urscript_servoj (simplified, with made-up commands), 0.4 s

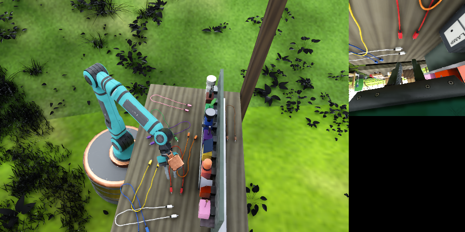R joints 28 -14 122 -38 38 55, 525 -341 952, 36 -62 -70, 87 50 0, 27. Base. Camera 662 -924 2198, -14 62 -77, 97 23 2
servoj([0.4847, -0.2514, 2.1212, -0.6623, 0.6689, 0.9632])
rq_move(192)
set_base([0.000, 0.000, 0.0000])

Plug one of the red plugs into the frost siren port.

servoj([0.3345, -0.0589, 2.0378, -0.9960, 0.9885, 1.6434])
